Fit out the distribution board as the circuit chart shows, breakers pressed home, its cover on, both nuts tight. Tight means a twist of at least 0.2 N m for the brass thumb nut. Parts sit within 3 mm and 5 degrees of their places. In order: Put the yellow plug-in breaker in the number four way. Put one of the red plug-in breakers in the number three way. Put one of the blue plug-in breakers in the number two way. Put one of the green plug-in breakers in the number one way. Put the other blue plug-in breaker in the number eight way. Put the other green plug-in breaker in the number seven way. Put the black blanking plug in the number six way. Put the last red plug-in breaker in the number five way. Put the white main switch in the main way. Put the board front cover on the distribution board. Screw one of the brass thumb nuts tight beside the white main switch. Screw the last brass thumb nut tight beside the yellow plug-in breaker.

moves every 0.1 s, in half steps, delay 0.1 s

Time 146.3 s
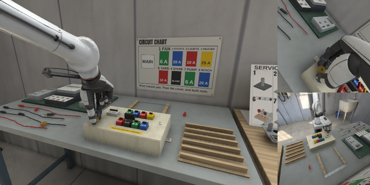C518 R453573398500600500495500600020t521544677i534585679m509586679r486557594l469555584e402471289

R500500498500508500500t505539484i496481492m498481490r500500496l501501496
R500498498500510500500t506543480i496478491m498479489r500500496
R500498498502522500500t506543481i496477491m499479490r500500496l501501496
R500498498500534500500r500500496
R498498500500538500500r500501496l501501497
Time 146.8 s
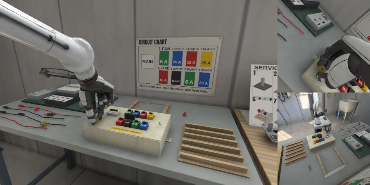C518 R453574397499600500510500599015t521548676i535584678m507584677r486557588l470557579e400471286

R498498500500540500500i494477491r500501496l500501497
R498498500500538498500
R498498500500534498500r499501496l500501497
R498498500500532500500
R498498500500532500500r499501497l500501497
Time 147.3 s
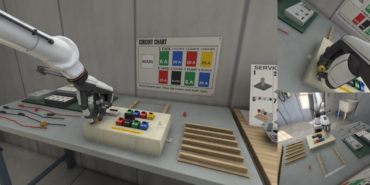C518 R453574397499600500544500590015t520548676i535584678m507584677r486559582l470559574e398471280

R500498502498534498500
R500498502498536498500r500502498
R498498502500540500500
R500500502500544500500
R500500502498552500500
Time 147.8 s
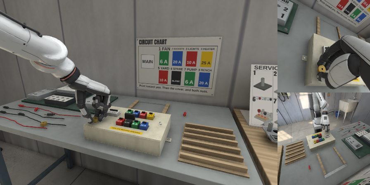C518 R453574397499600501572500569015t520548676i535584678m507584677r486560579l469559572e400472279

R500498502498562500500
R500498502500570500500t509542482i494476490r499501500
R502498502500576500500
R502498502498560500500
R500498502496528499500
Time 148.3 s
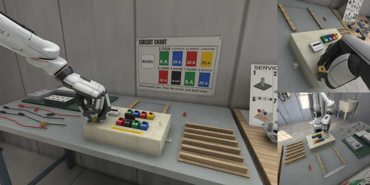C518 R453574397500600501599500515015t520548676i534585678m507584677r485561580l469559572e404471290

hold
hold
R502498500500494500500t507533488i497481493m500485494
R502496498500484500500t502511497i499493498m500495498
R502496498500462500500t500499500i500501500m500501500
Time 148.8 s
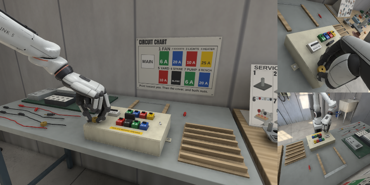C518 R453574397500600500599500512016t520547676i534585678m507583677r485561580l469559572e405471294

R502496500500440500500i499502500m500502500
R500498500500432500500t498499500i499502500m500502500
R501498496500434500500t498499500i500502500m500502500
R501498496502442500500t499496500i500505500m500505500r500499502l500499502
R500498498502450500500t500492500i500508500m501510500r500500505
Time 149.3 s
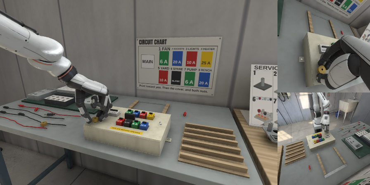C518 R453574397500600499578501563023t520544677i534588678m507587678r485561580l469559572e402471282

R502498498502458500500t501494500i500506500m502509500r500498505l501497507
R502498496502462500500t501497500m502504500r500497509l501499504
R501500496500464500500t501500500r500498507l501498507
R500500498500466502500r500499507l501499506
R502500500500468502500r500500503l501499505
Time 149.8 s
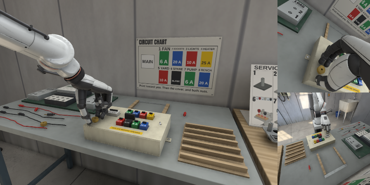C518 R453573397501600499548500588037t521537677i534595678m509596678r486557591l469556581e399472280

R500500498502468502500r500500502
R500500498502468502500
R500498498500470502500
R500500500500482500500
hold
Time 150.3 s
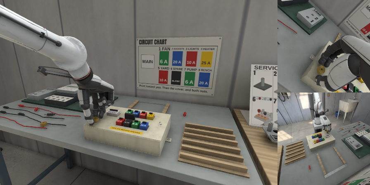C518 R453573397500600500522500597037t521537677i534595678m509596678r486557593l470556584e399471283

hold
R500498498500500502500
hold
hold
R500500498t501503500i500496499m500498500
R500502498t501505500i500494499m500496500
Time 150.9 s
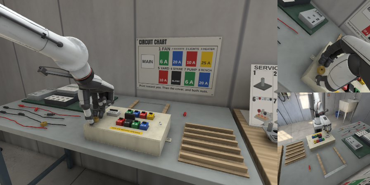C518 R453573398500600500520500598037t521537677i534595678m509596678r486557593l470556584e399471284

R500502498500502500500t500505500i500494500m500496500
Rt500505500m500496500
R500498500500504500500t500504500i500496500m500496500
Rt500504500i500495500m500496500
R500500498502504498500t500499500i500495500m500496500
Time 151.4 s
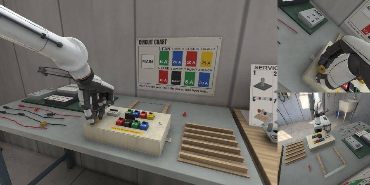C518 R453573397499600500522501598024t521544677i534588678m509590678r486557593l470556584e399471284

R500500498502506498500i499500500m500496500
R500500498500506500500i500501499m500495500
R500500498500508500500t501509498i499494498m500497499
R500500498500514500500t502525493i498485496m499490495r500500497l500501497
R498500498500520500500t504538485i497479493m499484491r500500496l501501496
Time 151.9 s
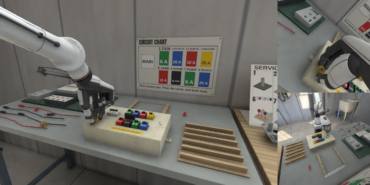C518 R453573397500600500527500596021t521544677i534586678m509585678r486557593l470556584e399471282

R498500498500526500500t505538485i496480493m499483492r500500496
R500500498500530500500t506541483i495478492m499481491r500500496l501501497
R500498498500530500500t508542482i495477491m499480490r500501496l501501497
R500500498500530500500t509539484i496478492m499481491r500501496l501501497
R500500498500534500500t509532488i496482493m499484493r500501496l500501497
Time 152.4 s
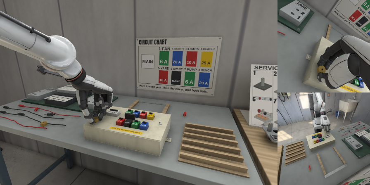C518 R453574397500600501550500587016t518548676i534584678m509585677r486558587l470557578e398472279

R500500500498538500500t510533487i495482493r500501496l500501497
R500500500498542500500t511537484i494479491m500482491r500501496l500501497
R500500500500546500500t510533487i495481493m500485493r500501496l500501497
R500500500500558500500t511537485i495479492m500483492
R500500500500568500500t512542482i495477490m499480490r499502498
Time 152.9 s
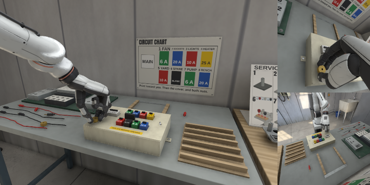C518 R453574397499600501578500563015t517548676i535584678m509585677r486559581l469559573e401471280

R500500500498574500500t513541482
R502498500498572502500t515541482i494477490
R502498498498546502500t517541482
R500498498498518500500
R501498496498504500500t520542482
